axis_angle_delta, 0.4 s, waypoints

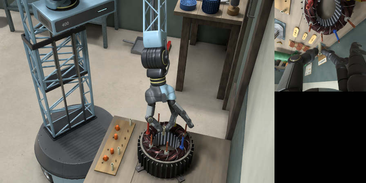R 823 -12 1091, 42 -15 -89, 41 91 4, 6, tips 0 -17 176, 30 105 172, 0 13 178, -30 100 175. Base. Camera 1483 -677 2140, -57 46 -68, 62 78 1

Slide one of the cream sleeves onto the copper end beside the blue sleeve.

position: 2.0 0.2 -1.6; rotation: 0.18 -0.54 -0.82 0.9; gripper: 0.0; thumb: 0.0 0.8 -0.3; index: 0.0 0.4 -0.3; middle: 0.0 -1.2 -0.5; ring: 0.0 0.0 0.0
base: 0.0 0.0 0.0
